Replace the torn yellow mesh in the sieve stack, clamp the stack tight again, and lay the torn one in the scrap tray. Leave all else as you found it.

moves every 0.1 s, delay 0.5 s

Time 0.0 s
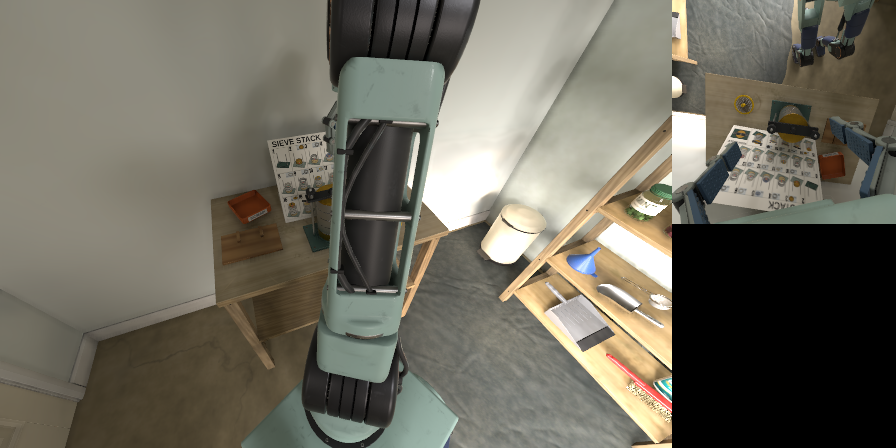C547 R510581395500600500429500430138e510510307 E456546

hold
B501499495
B505497484
B509495468
B513492453
B516490441
B518489433
B519488431
B519488432
B517489437
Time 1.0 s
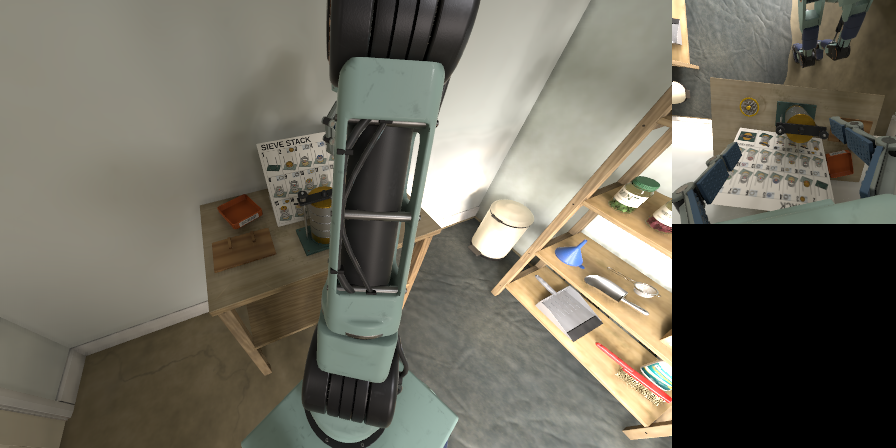C547 R510581395500600500429500430138e510510307 E456546

B514491445
B511493458
B507496474
B503498489
hold
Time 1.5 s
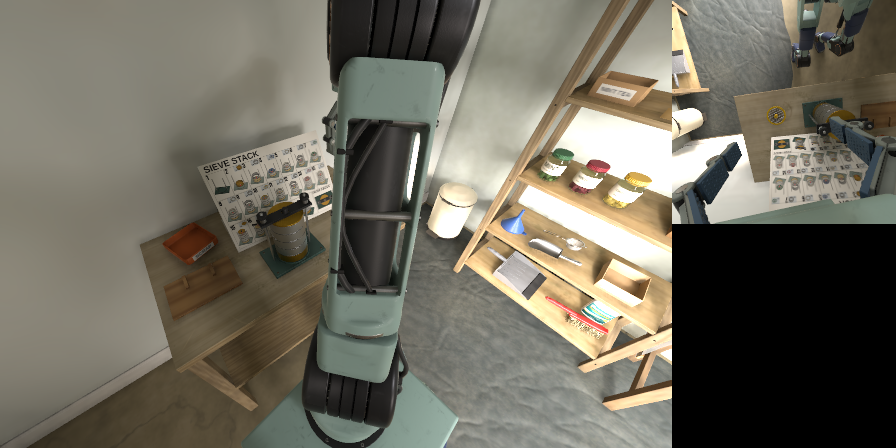C547 R510581395499600500429500430138e510510306 E456546

hold
hold
hold
hold
E508501
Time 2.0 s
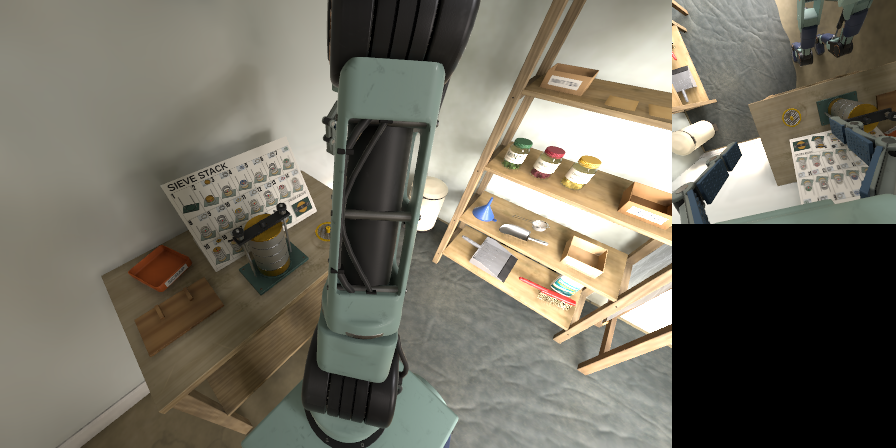C547 R510581395499600500429500430138e510510307 E456546

E532504
E565507
E594511
E607512
E600511
E574508
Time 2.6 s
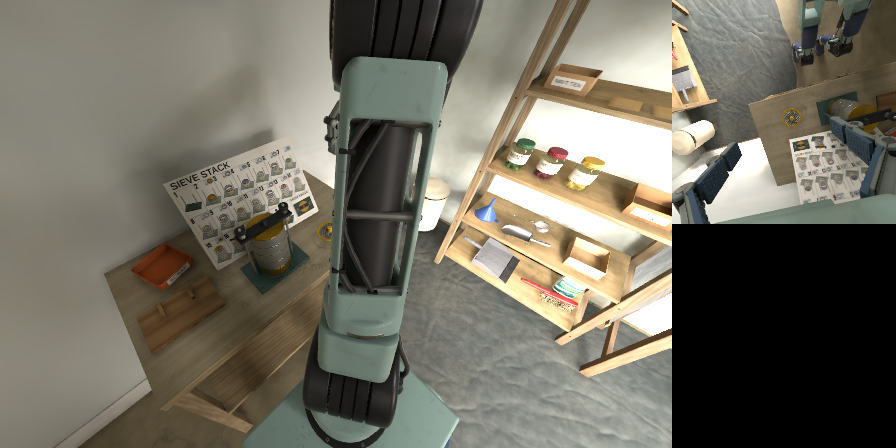C547 R516581394500600500426500432138e513510306 E458546

hold
hold
hold
hold
hold
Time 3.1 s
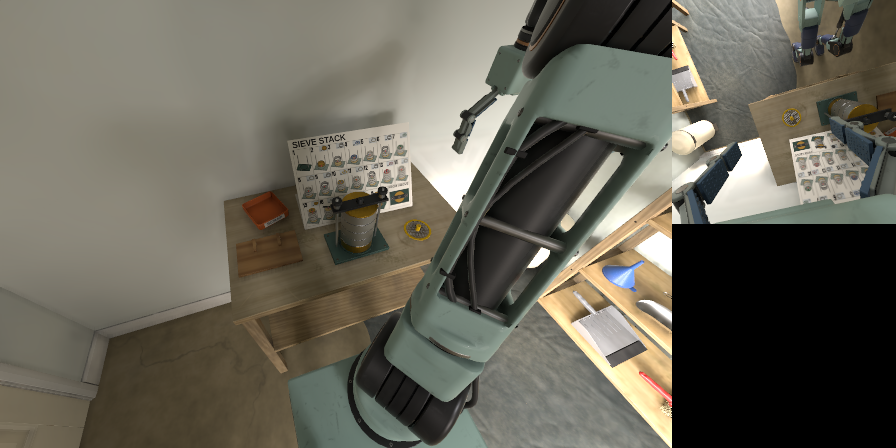C551 R593580367500600500403500476138e549509291 E486550

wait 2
R492503503500511500460
R482506506500522500460
R470510511500526500460
R463512513500526500460
R458513515500526500460
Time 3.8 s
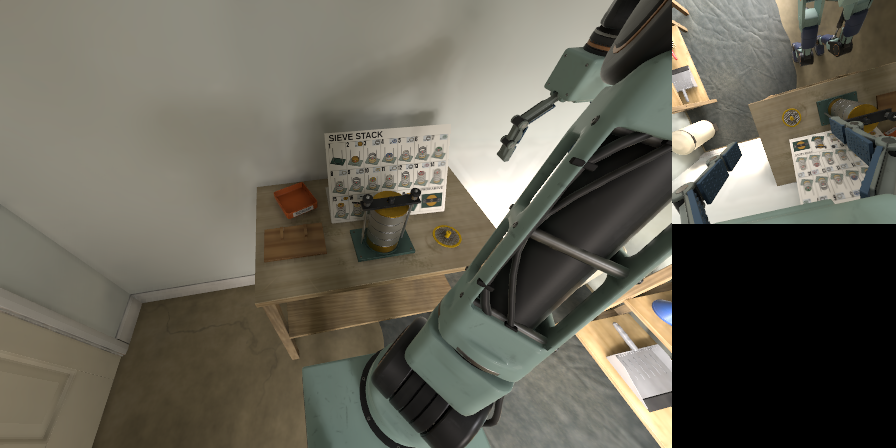C551 R602579361500600500402500482138e552509288 E490550

R456514515500526500460
R457515516500526500460
R458516516500527500468
R458518515500527500500
R460520514500526500500
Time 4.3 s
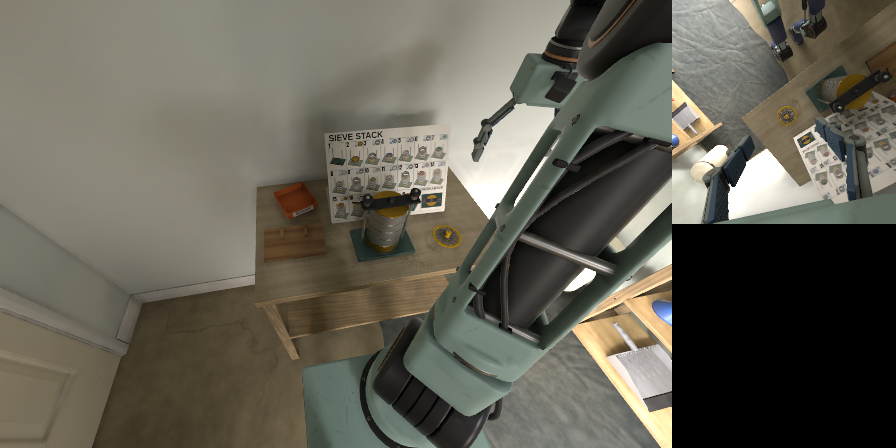C551 R585585367500600500404500528089e546507288 E490550

R463525512501526501500
R469528511501526501500
R482525506500522501500
R493520503500517500500
R499511501501509500500
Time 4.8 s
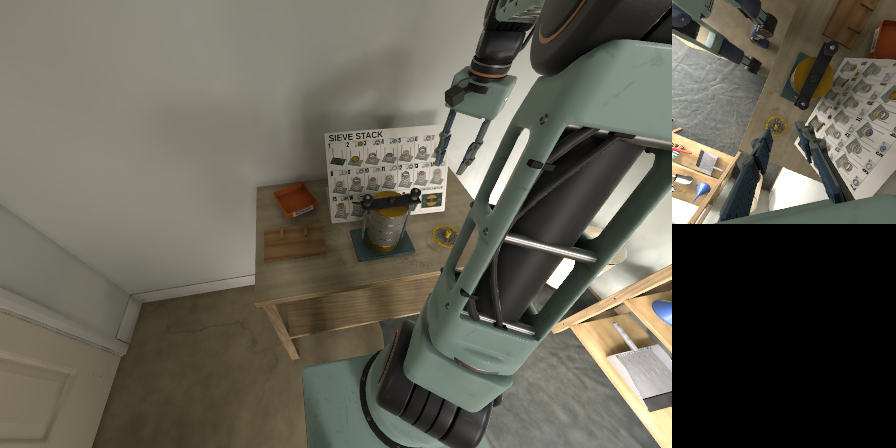C551 R562594375501600499429501570043e540508292 E490550

R499503500
hold
hold
R501507500
R501514501
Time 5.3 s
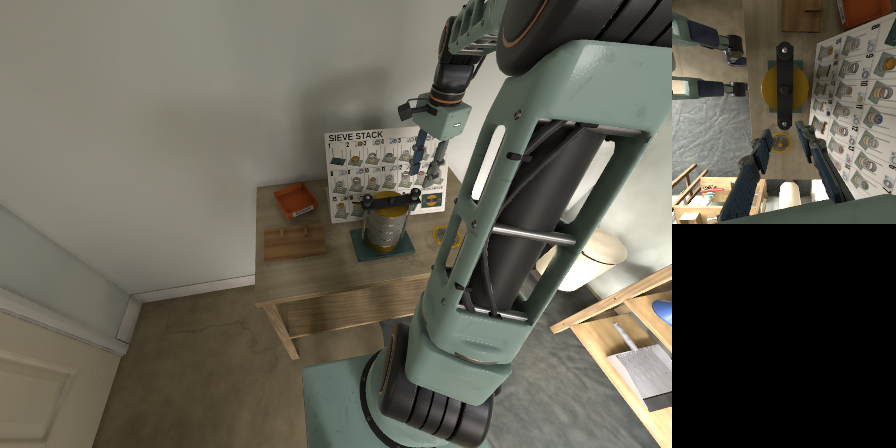C551 R553606378500600500457500590043e538509296 E490550

R501520501
R500520500
R500517500
R500514500
R500507500
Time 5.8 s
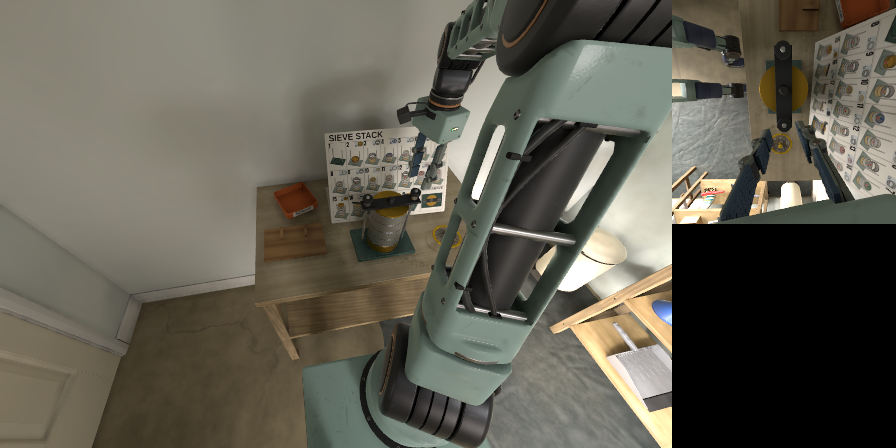C551 R553609378500600500457500590043e539509297 E490550

hold
hold
R500500500
R500500500500500500474
R500500500
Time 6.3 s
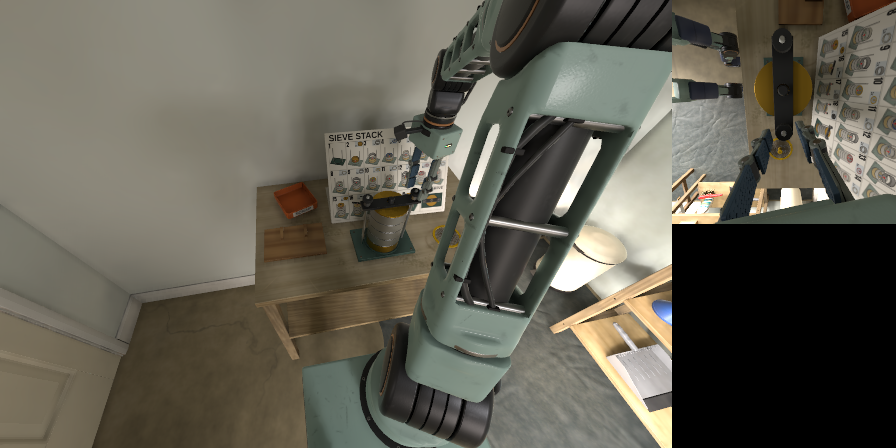C551 R553617378500600500457500590043e540511299 E490550

hold
hold
hold
hold
R500500500500497500500
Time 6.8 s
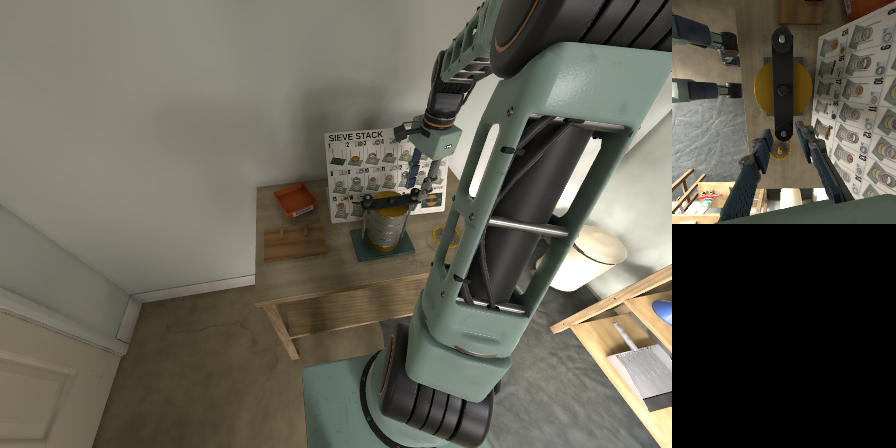C551 R553617378500600500457500590033e540510299 E490550

R500500501500476500500
R500500501500454500500
R500500501500443501500e511501498
R499500501500442501500
R499500500500442500500
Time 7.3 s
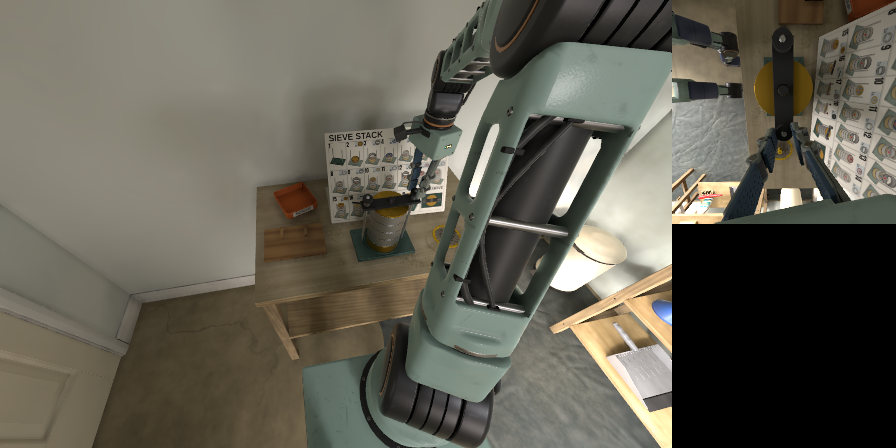C551 R553617378500600500456500590026e540510299 E490550

R499500500500443500500
R499500500500441500500
R499500501500441500500
R499500501499441500500e513503499
R499500501499441500500
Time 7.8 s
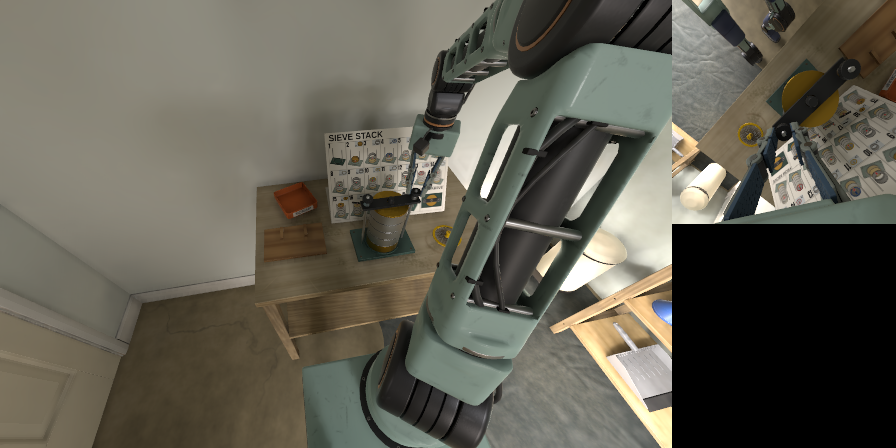C551 R554617378500600500400500503025e544511298 E490550

R499500500500442501500
R499500500500443501500
R499500500500442501500
R499500501499442501500
R499500501499441501500
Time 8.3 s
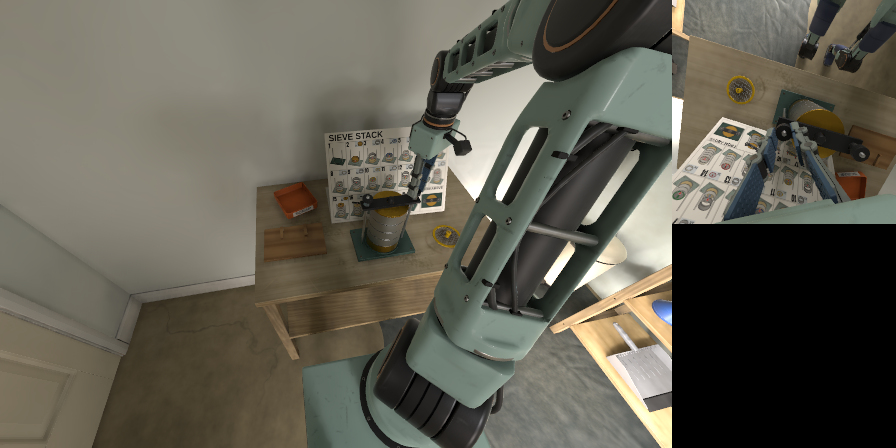C551 R553617378501600500443500418025e549512298 E490550

R499500501500443501500
R499500500500443501500e518505499
R499500501500445500500
R499500501500466500500
hold
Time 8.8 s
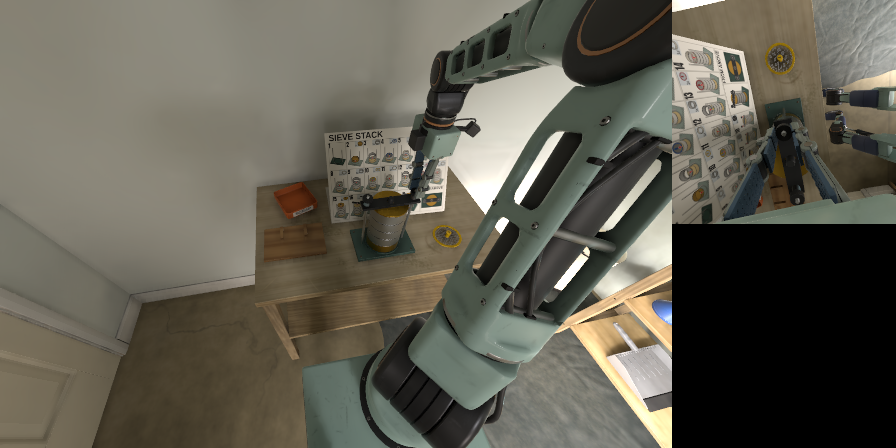C551 R554617378500600500556500417025e555513297 E490550

hold
R499500501500500500500
hold
R499500501500500500518
hold
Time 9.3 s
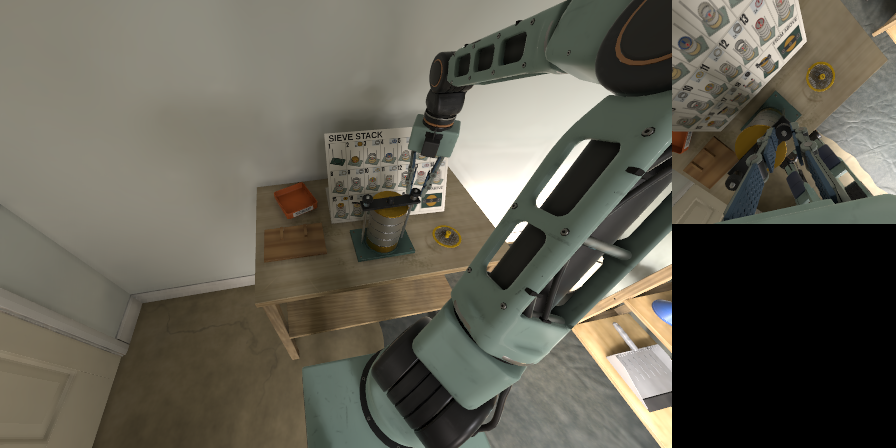C551 R554617378500600500594500466025e561515296 E490550

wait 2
R501500499500505500500
R501500499500524500500
R500500500500545500500
R499500500500554500500
R500500500500556500500
